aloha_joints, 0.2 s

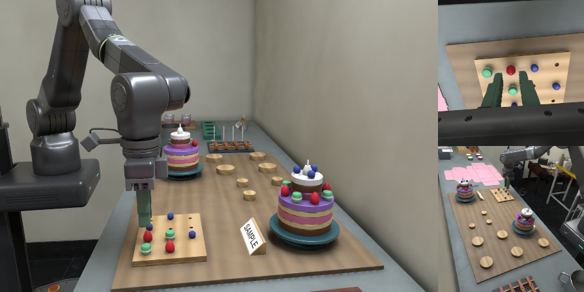R joints 54 53 58 0 68 -53, 377 -551 73, 0 0 -100, 3 100 0, 24. Torso joints 449. Base. Camera 423 -1140 357, 15 96 -25, 99 -16 0
[0.946, 0.929, 1.020, 0.001, 1.192, -0.920, 0.22, 0.449, 0.000, 0.000, 0.000]

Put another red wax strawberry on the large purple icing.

[0.947, 0.942, 1.028, 0.001, 1.172, -0.921, 0.25, 0.449, 0.000, 0.000, 0.000]
